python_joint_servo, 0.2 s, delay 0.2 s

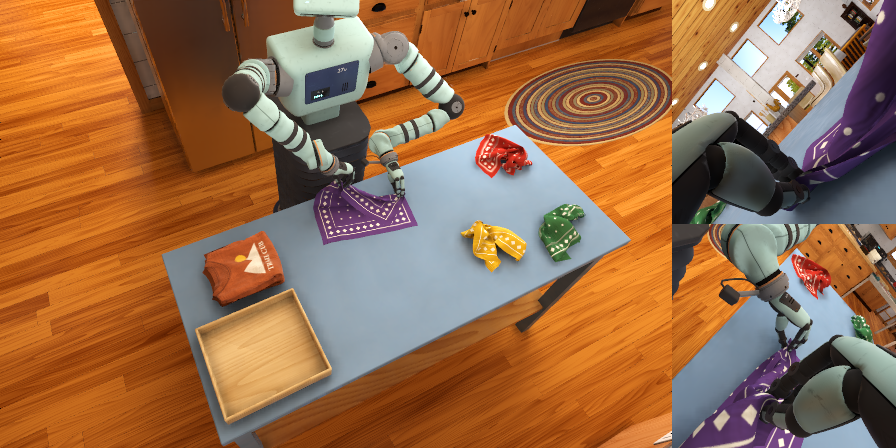R joints 126 52 -137 127 4 3 91, 357 -76 972, 0 0 -100, 12 99 0, 0, tips 13 31 105, 19 41 105, 2 41 105. L joints 43 47 -88 127 3 -113 138, 406 127 865, 59 1 -81, -81 -1 -59, 0, tips 13 -28 105, 18 -40 105, 7 -41 106. Torso joints 276. Base. Camera 1184 -519 2098, -50 26 -82, 42 91 3
right.servo_j([2.198, 0.908, -2.383, 2.221, 0.068, 0.050, 1.590])
right.gripper.move(0.000)
right.move_thumb(0.013, 0.031, 0.105)
right.move_index(0.019, 0.041, 0.105)
right.move_middle(0.002, 0.041, 0.105)
left.servo_j([0.756, 0.814, -1.531, 2.214, 0.050, -1.966, 2.405])
left.gripper.move(0.000)
left.move_thumb(0.013, -0.028, 0.105)
left.move_index(0.018, -0.040, 0.105)
left.move_middle(0.007, -0.041, 0.106)
torso.move(0.276)
base.move(0.000, 0.000, 0.000)

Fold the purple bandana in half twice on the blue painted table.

right.servo_j([2.171, 0.913, -2.371, 2.298, 0.090, -0.052, 1.603])
right.move_thumb(0.015, 0.052, 0.096)
right.move_index(0.016, 0.029, 0.099)
right.move_middle(0.004, 0.034, 0.101)
left.move_thumb(0.015, -0.054, 0.094)
left.move_index(0.016, -0.027, 0.098)
left.move_middle(0.004, -0.032, 0.101)
